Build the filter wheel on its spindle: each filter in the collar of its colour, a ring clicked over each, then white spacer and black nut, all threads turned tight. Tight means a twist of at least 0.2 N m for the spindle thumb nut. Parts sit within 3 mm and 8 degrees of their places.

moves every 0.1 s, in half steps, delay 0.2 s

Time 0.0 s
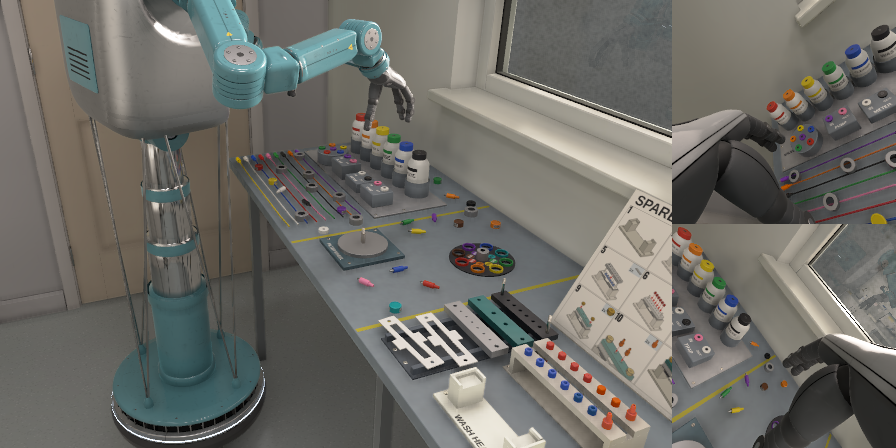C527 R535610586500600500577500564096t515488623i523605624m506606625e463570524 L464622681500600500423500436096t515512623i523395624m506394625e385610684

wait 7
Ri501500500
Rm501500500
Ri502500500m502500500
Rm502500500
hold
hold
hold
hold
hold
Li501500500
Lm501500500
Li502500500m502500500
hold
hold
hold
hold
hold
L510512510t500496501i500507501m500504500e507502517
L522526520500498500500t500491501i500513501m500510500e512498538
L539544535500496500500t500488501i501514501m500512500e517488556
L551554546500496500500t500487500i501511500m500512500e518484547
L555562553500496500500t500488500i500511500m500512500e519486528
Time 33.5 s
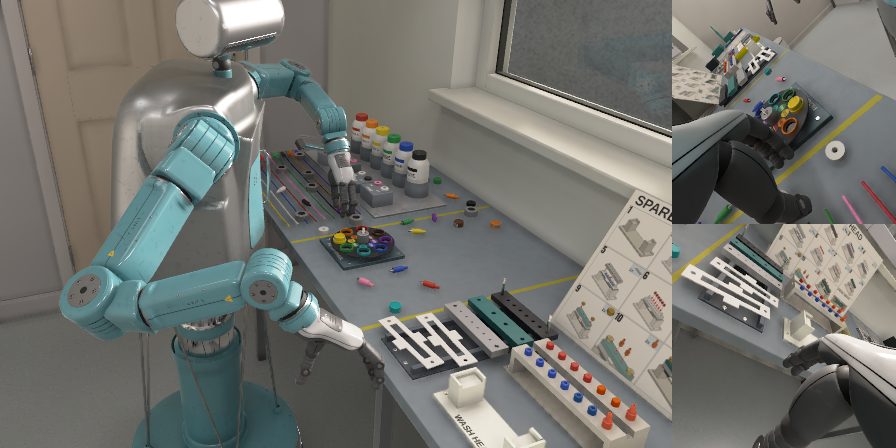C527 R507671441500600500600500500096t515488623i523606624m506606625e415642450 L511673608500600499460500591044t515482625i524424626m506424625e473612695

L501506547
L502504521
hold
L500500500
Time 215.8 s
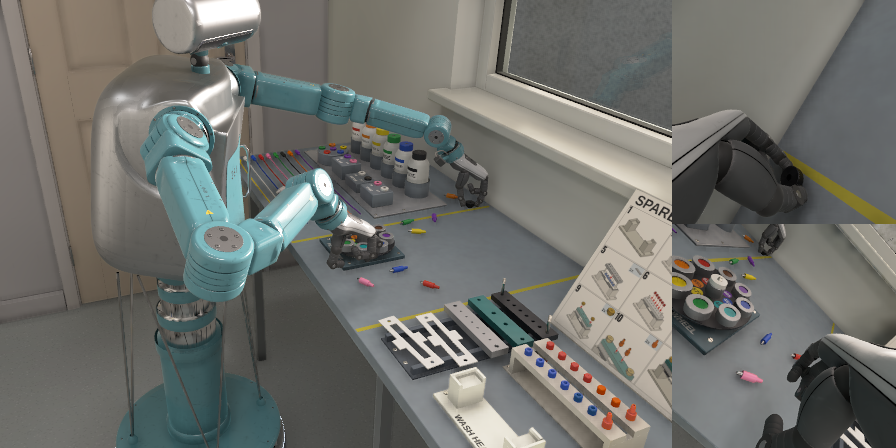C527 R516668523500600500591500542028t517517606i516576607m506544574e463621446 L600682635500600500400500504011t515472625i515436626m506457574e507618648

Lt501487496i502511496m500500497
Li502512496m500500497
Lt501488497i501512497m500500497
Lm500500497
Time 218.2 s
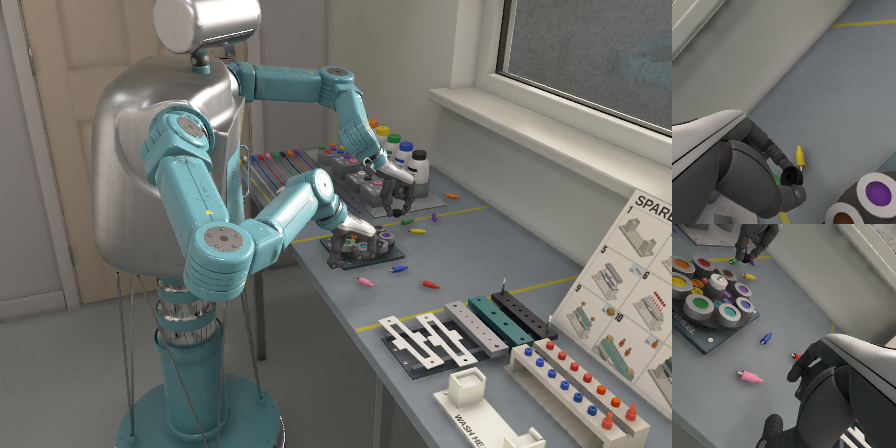C527 R516668523500600500591500542028t517517606i516576607m506544574e463621446 L543668589500600500405500469010t515472624i516438625m507455562e507609653

L434490444500488503500e510484429
L453494460502492501500e507476444
L475498480e503484468
Le501490488
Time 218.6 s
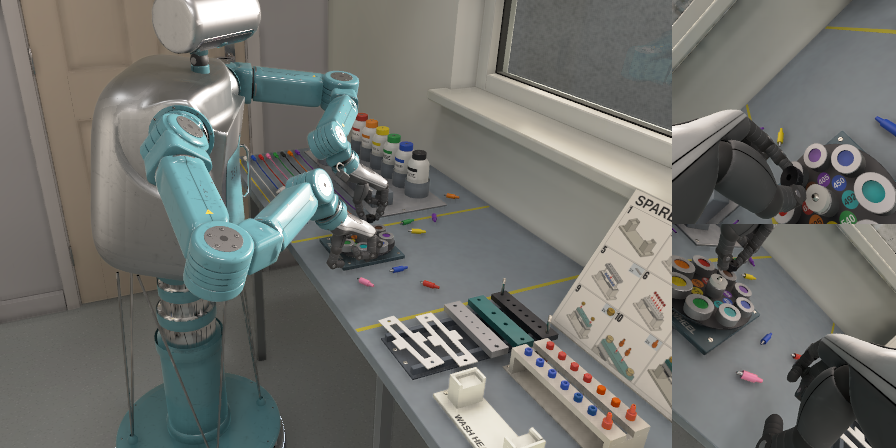C527 R516668523500600500591500542028t517517606i516576607m506544574e463621446 L526665576500600500408500460010t515472624i516438625m507455562e509608638

hold
hold
hold
L501506498
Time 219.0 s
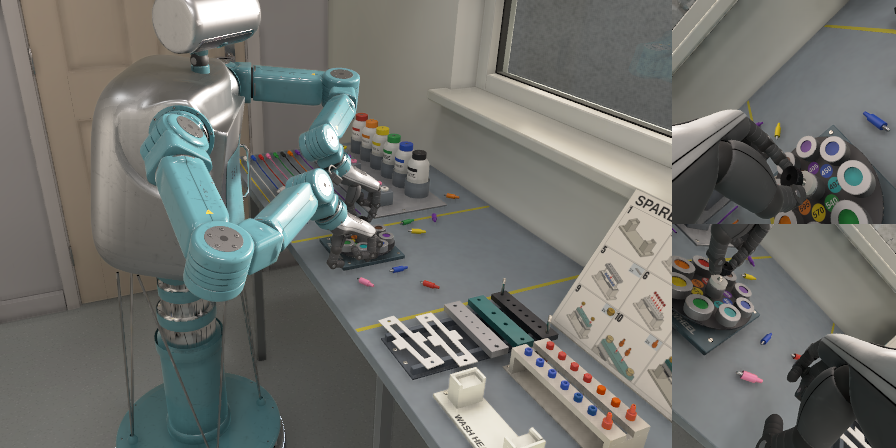C527 R516668523500600500591500542028t517517606i516576607m506544574e463621446 L523665573500600500409500459010t515472624i516438625m507455562e510605634

L501510498
L501512498
L500510500
L500508500
L500508500
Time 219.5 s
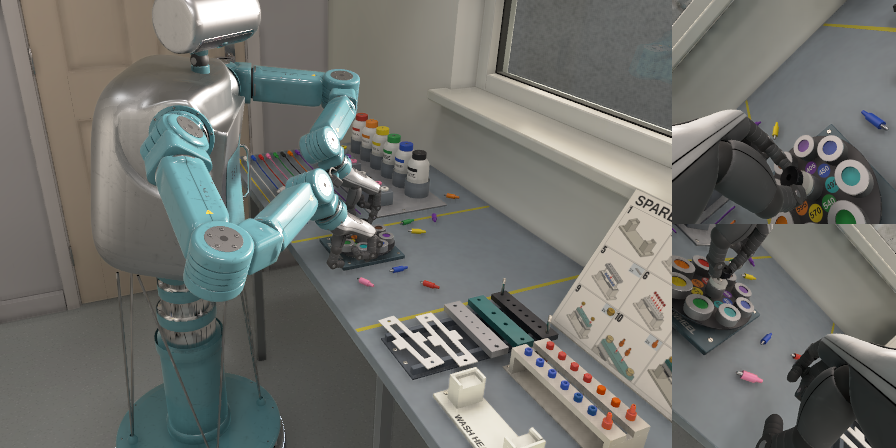C527 R516668523500600500591500542028t517517606i516576607m506544574e463621446 L523667573500600500409500459010t515472624i516438625m507455562e510606633

hold
hold
hold
L498500499500510500500
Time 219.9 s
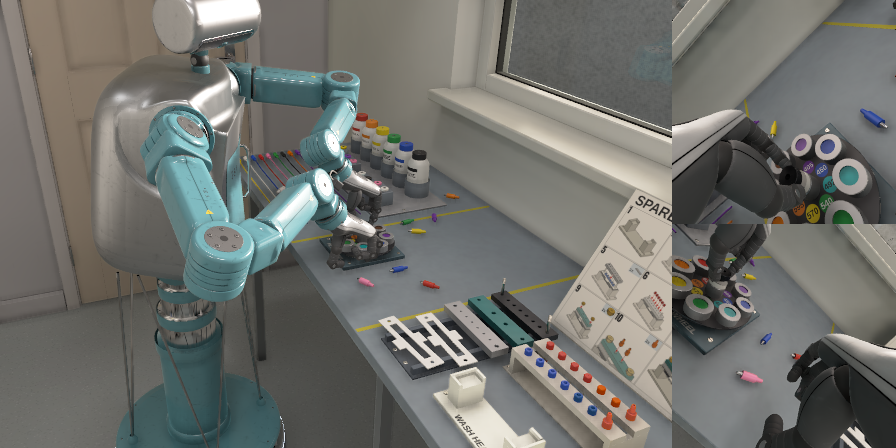C527 R516668523500600500591500542028t517517606i516576607m506544574e463621446 L524668573500600500409500459010t515471624i515437626m507455562e510607633

L498496499500524500500
L498496499500544500500
L500498500499562502500
L500498500499584502500e492472575
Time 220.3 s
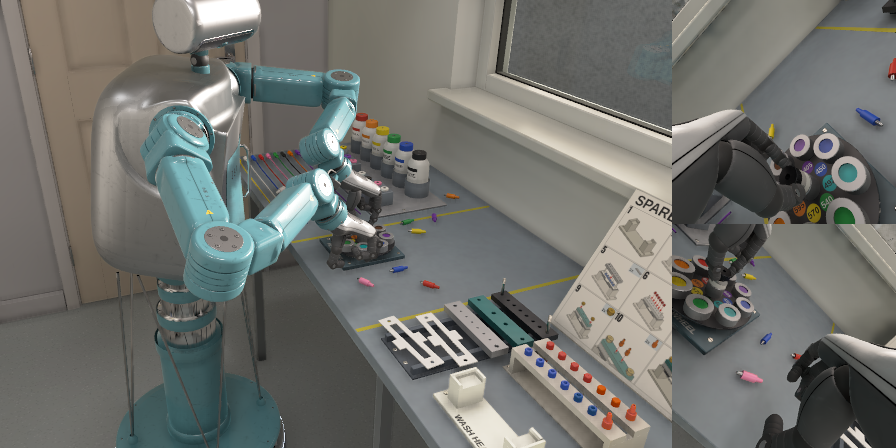C527 R517668523500600500591500542028t517517606i516576607m506544574e463621446 L523668573500600500406500466009t515470624i515436626m507455562e510606635

L498498499498602499500
L498498499498612499500e477470592
L498498499500612500500
L498498499499600502500
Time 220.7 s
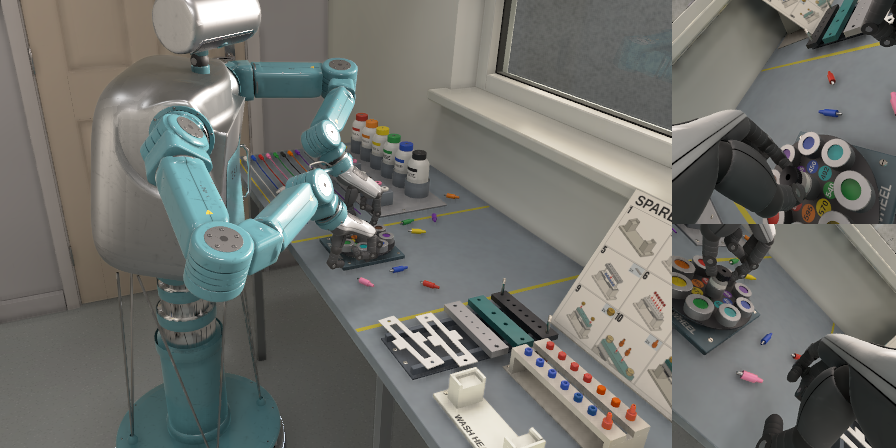C527 R516668523500600500591500542028t517517606i516576607m506544574e463621446 L523668573500600500403500522010t515470624i515436626m507455562e508602649

L498498499499582502500e485466531
L501498498497548500500
L501498498498518499500
hold
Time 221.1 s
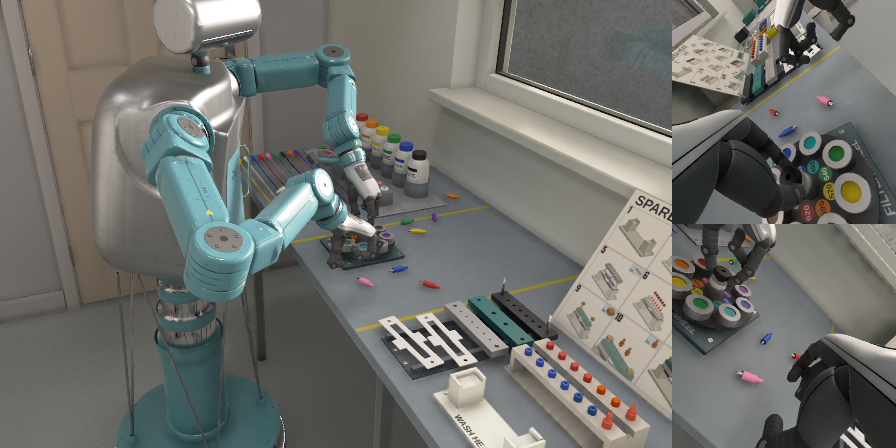C527 R517668523500600500591500542028t517517606i516576607m506544574e463621446 L523668573499600501441499581010t516470624i515436626m507455562e504596661

hold
L498500499t500495499i501507498
Lt500499500i500499500
Lt500501500
L499500502t500501500i500498500
Lt500502500i500498500
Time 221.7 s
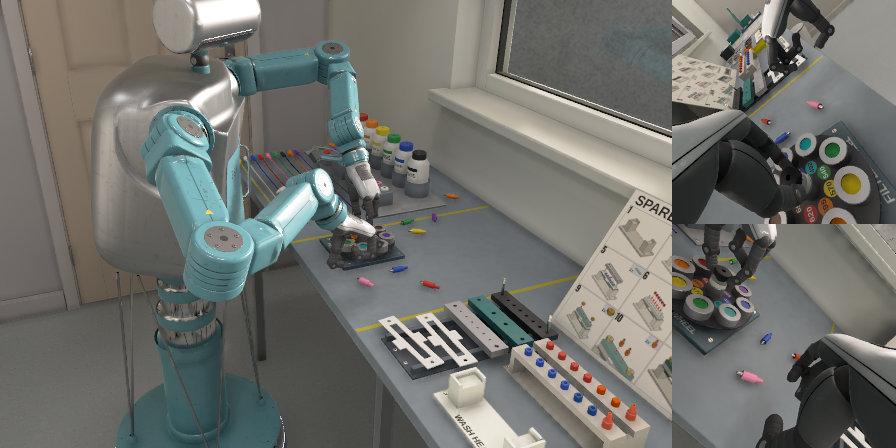C527 R516668523500600500591500542028t517517606i516576607m506544574e462621446 L523668573500600500447500585011t516472624i515435626m507455562e504595662

Lt500503500i500498500
Lt500505500i500495500m500501504
Lm500501506
Lm500500506
L505500493m500500506
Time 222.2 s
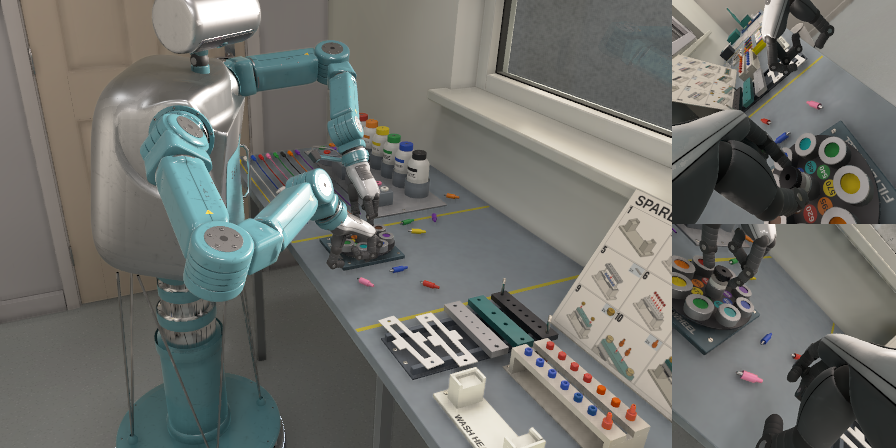C527 R516668523500600500591500542028t517517606i516576607m506544574e462621446 L523668573500600500447500585018t515476624i515431626m507456564e504595662

L511500481m500500506
L517500480m500500502
L520500492m500500502
L522500496t500495500m500500502
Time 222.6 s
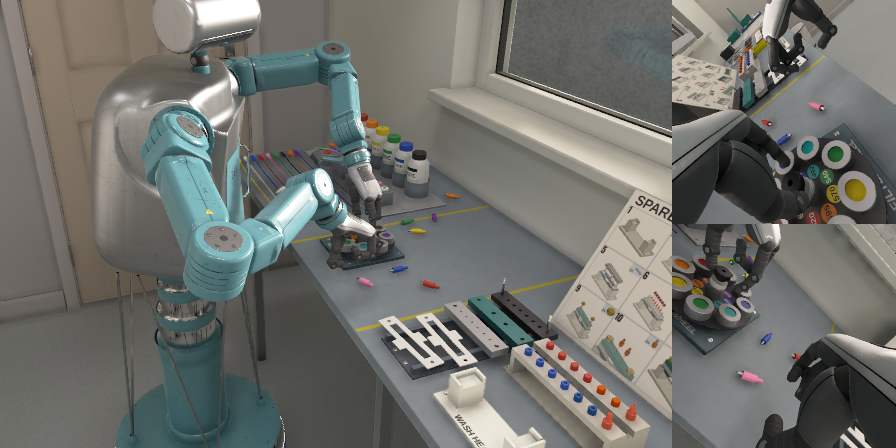C527 R516668523500600500591500542028t517517606i516576607m506544574e463621446 L524668571500600500447500585023t515481625i515429626m507456572e505595660

L525500493t498492500
L520500482t498489499
L513500478t499486499
L501500474t503484498e507496480
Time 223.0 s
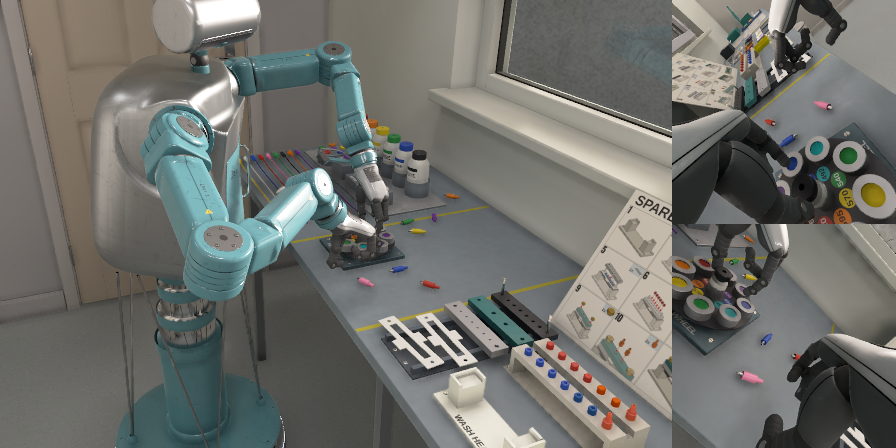C527 R516668523500600500591500542028t517517606i516576607m506544574e463621446 L528668570500600501447499585030t514487625i515429626m507457574e505594658

L490498473t507485498
L482500477t509490499
L474500484t510495500
L476500500t507500500
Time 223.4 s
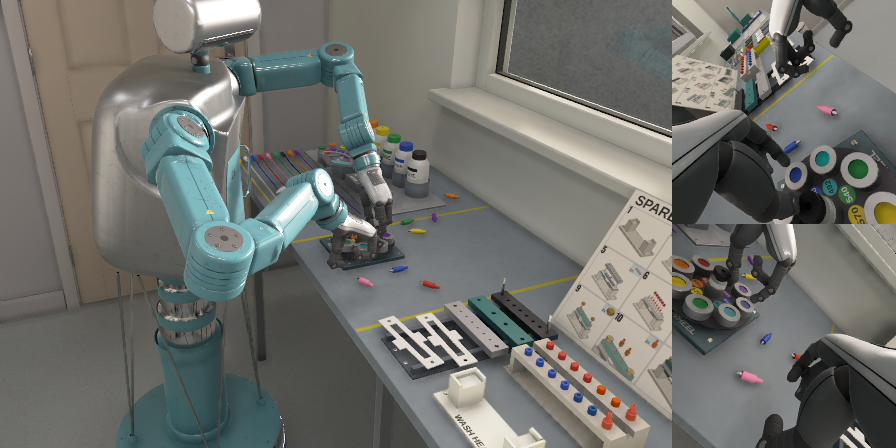C527 R517668523500600500591500542028t517517606i516576607m506544574e463621446 L529668565500600500448500585014t509472623i515429626m507456574e507594654

L480500508t503504501
L487500515t498507501
L492502519t496508502
L500502524t495510502
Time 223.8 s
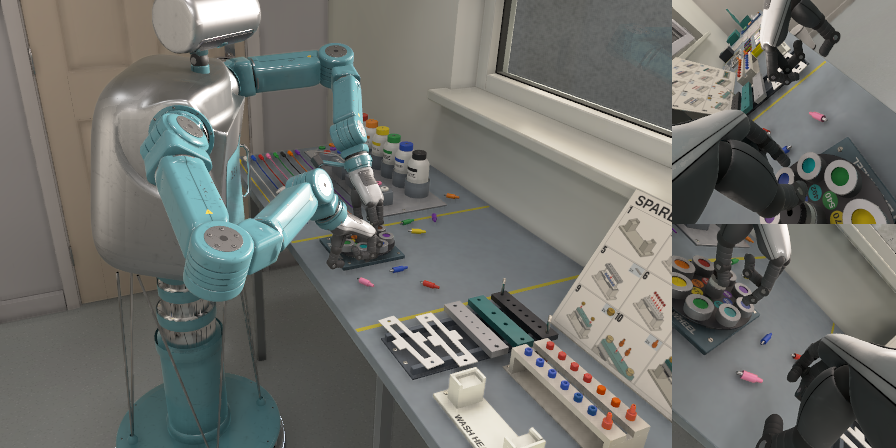C527 R516668523500600500591500542028t517517606i516576607m506544574e462621446 L524668565500600500447500585012t519470623i515429626m507456574e507595654

L507502525t495509501
L518502520t493508500
L525500513t492505500
L528500502t492500499
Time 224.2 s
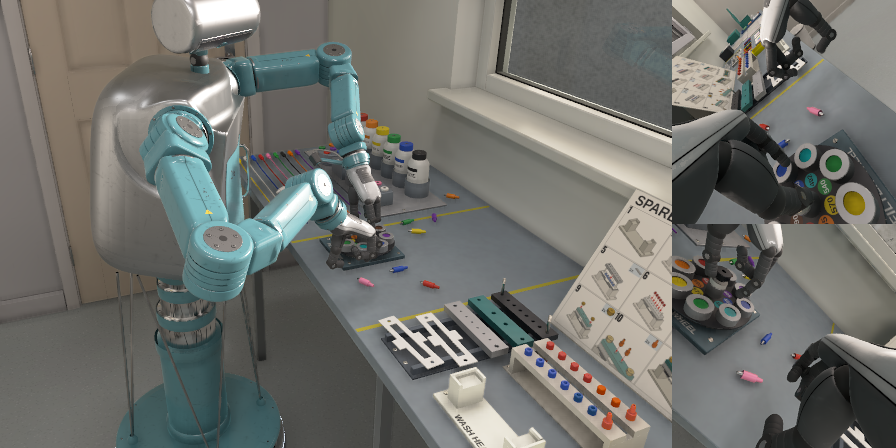C527 R516668523500600500591500542028t517517606i516576607m506544574e462621446 L523668569500600500447500585022t520479625i515429626m507456574e505595658

L525500493t494496499
L519500484t496493499
L512498479t499490499
L503498475t502489499e507492480
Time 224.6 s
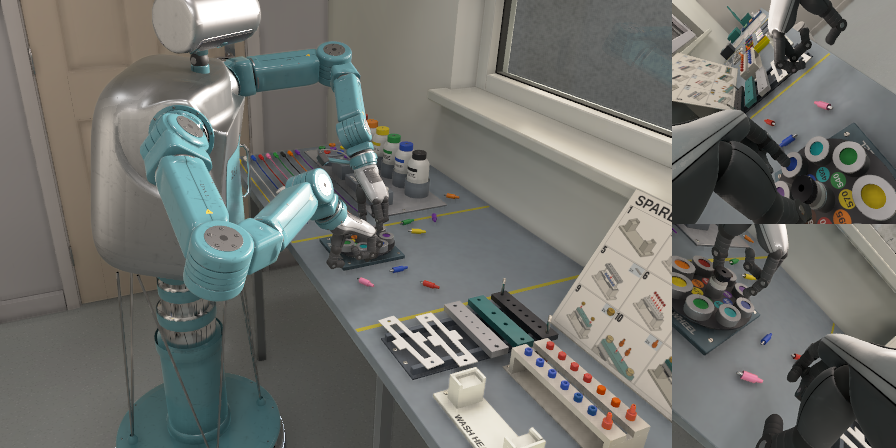C527 R516668523500600500591500542028t517517606i516576607m506544574e463621446 L528668570500600500447500585029t511487625i515429626m507456574e505595658

L494498474t505488500
L484498477t509488500
L476500486t510492500
L470500494t514495500
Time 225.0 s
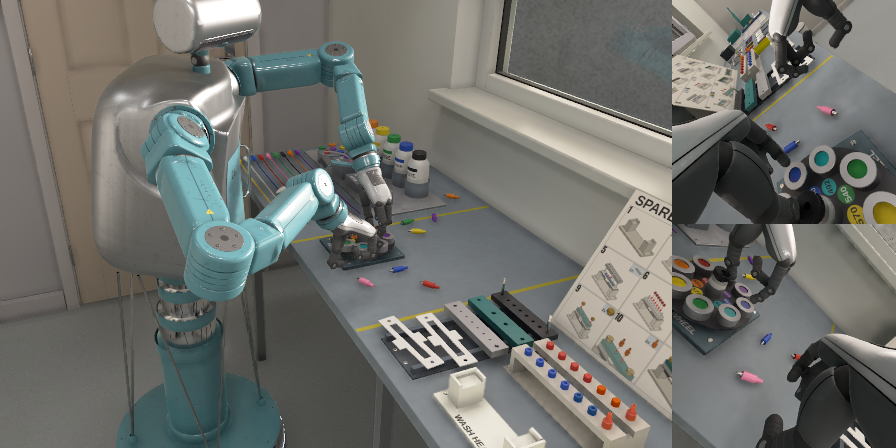C527 R517668523500600500591500542028t517517606i516576607m506544574e463621446 L529668566500600501447500585021t505478623i515429626m507456574e507594654

L472500505t512502501
L482502515t508506502
L491502520t503507502
L500502522t500507501
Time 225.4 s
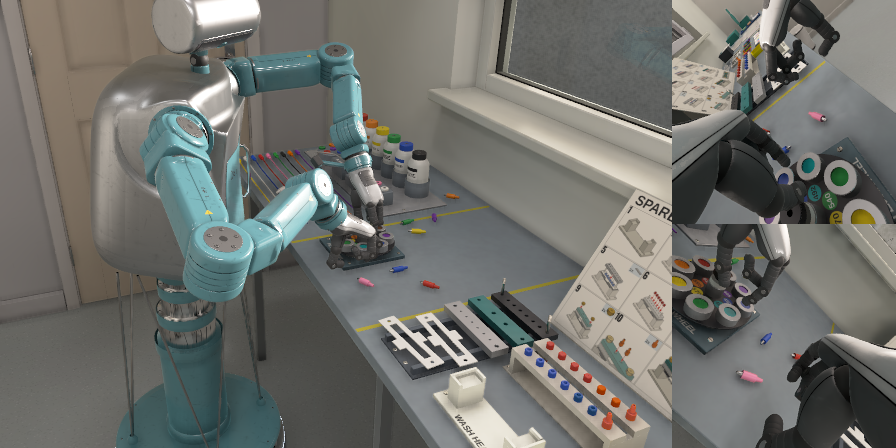C527 R516668523500600500591500542028t517517606i516576607m506544574e462621446 L524668565500600500448500585012t519469623i515429626m507456574e507594654

L508500520t497507501
L516500516t495506500
L524500512t493505500
L527500504t491502500
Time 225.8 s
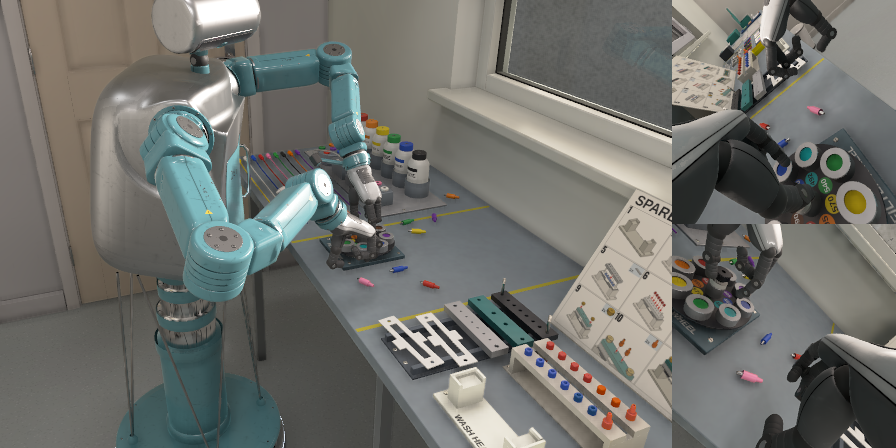C527 R516668523500600500591500542028t517517606i516576607m506544574e462621446 L524668569500600500447500585019t523477625i515429626m507456574e506595658

L528500495t490498500
L521500483t491493499
L514498476t494489499
L502498472t499487499
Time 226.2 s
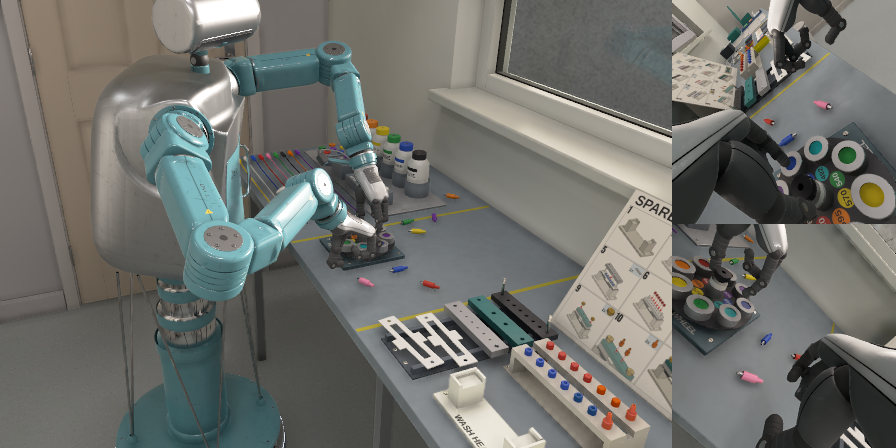C527 R516668523500600500591500542028t517517606i516576607m506544574e463621446 L528668570500600500447499585031t515488625i515429626m507456574e505594658

L492498473t504486499
L482498477t508487499
L476500486t510491499e502498494
L471500492t513496500e500496500
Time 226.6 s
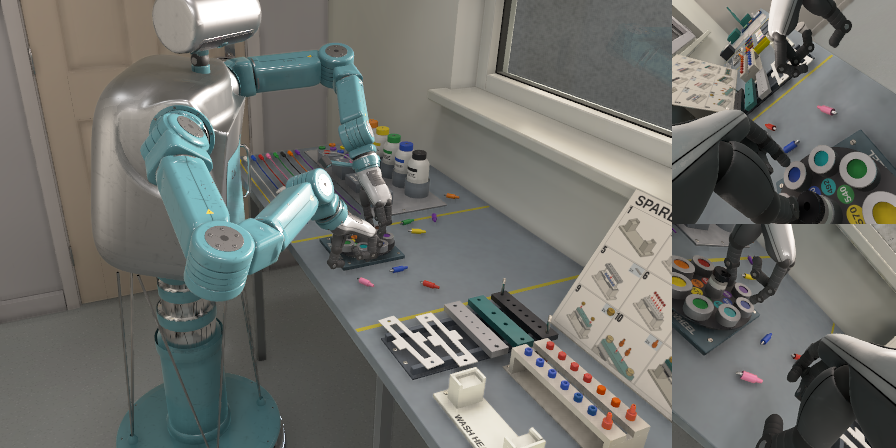C527 R517668523500600500591500542028t517517606i516576607m506544574e463621446 L529668566500600501447500585020t505477623i515429626m507456574e507595655

L473500503t512502501
L478502514t507506502
L484500523t503508502
L492500529t500508502
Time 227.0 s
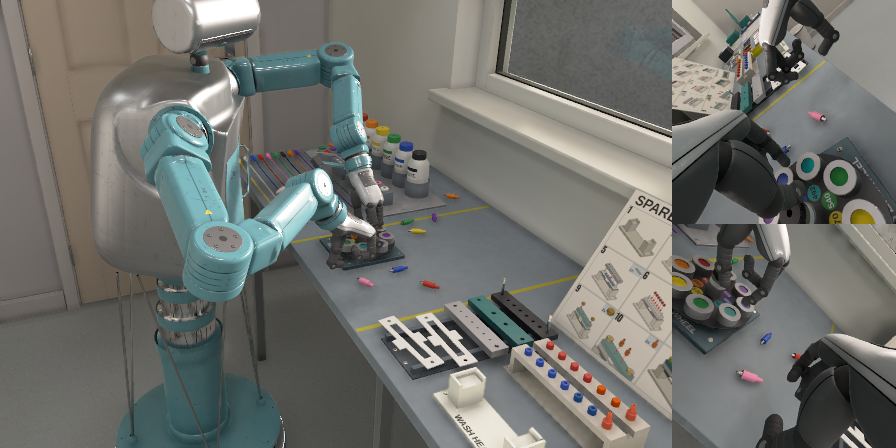C527 R516668523500600500591500542028t517517606i516576607m506544574e462621446 L524668565500600500448500585012t519469623i515429626m507456574e507594654

L501500537t498506501
L504500529t496503501
L501500516t496501500
hold
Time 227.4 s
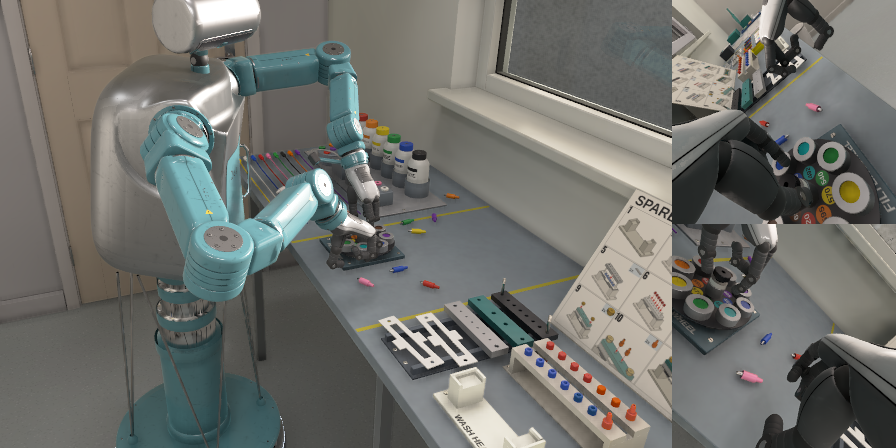C527 R516668523500600500591500542028t517517606i516576607m506544574e462621446 L523668572500600500447500585020t519477625i515429626m507456574e505595660

hold
hold
L508500489t499500500
L515500479
L520500485500496500500
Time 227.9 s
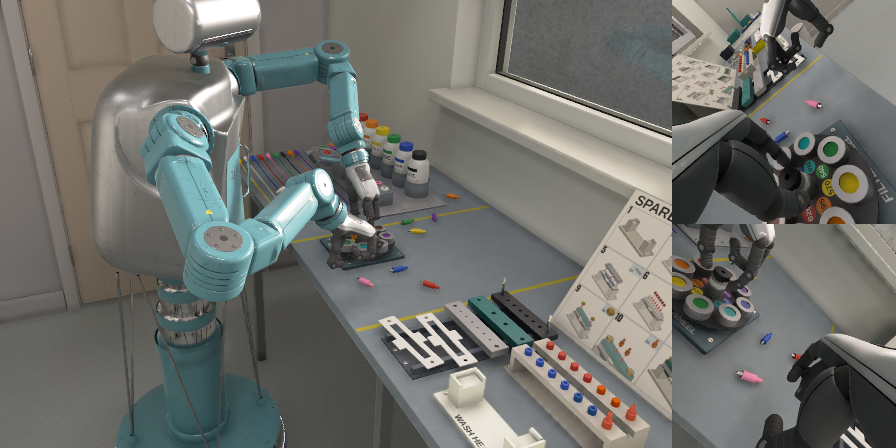C527 R516668523500600500591500542028t517517606i516576607m506544574e462621446 L523668573500600500447500585020t516478625i515429626m507456574e504594662

L522500496500492500500
L524500497500490500500t500493499
L524500490498490499500t499491499
L520498482498490499500t499488499
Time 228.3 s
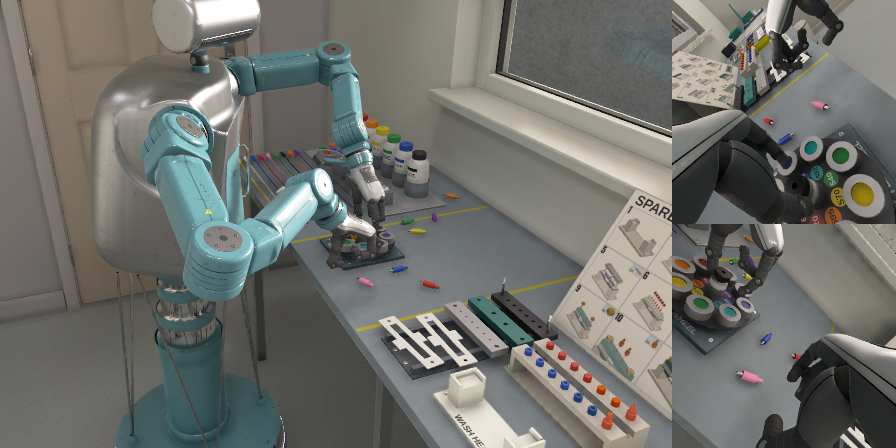C527 R516667523500600500591500542028t517517606i516576607m506544574e462621446 L526668571500600500445499584027t516484625i515429626m507456574e505595659

L513498478498490499500t501485498
L503498475498490499500t505484498e508500474
L493498475498490499500t508486498
L484500481500488500500t509492499
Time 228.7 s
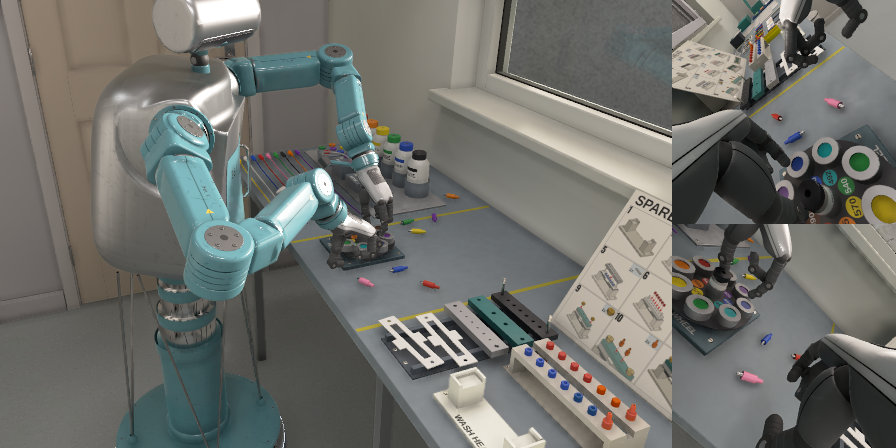C527 R517668523500600500591500542028t517517606i516576607m506544574e463621446 L530669569500600500439500579026t508483624i515429626m507456574e506596656

L478500490500488500500t509498500
L477502501500490500500t505502501
L481500509500490500500t503505502
L487500515500490500500t500506502
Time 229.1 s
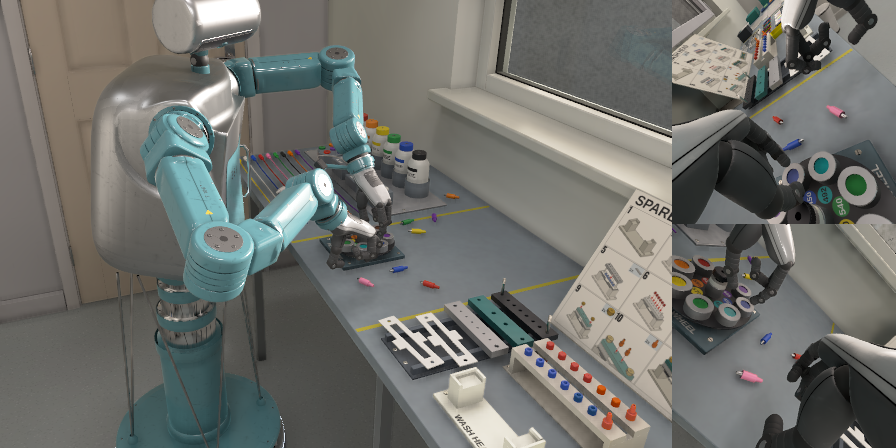C527 R516668523500600500591500542028t517517606i516576607m506544574e462621446 L528668565500600500433500575011t517468622i515429626m507456574e507596653

L493500520500490500500t498507502
L500500522500488500500t497507501
L506502523500488500500t495508501
L516502523500490500500t494507500
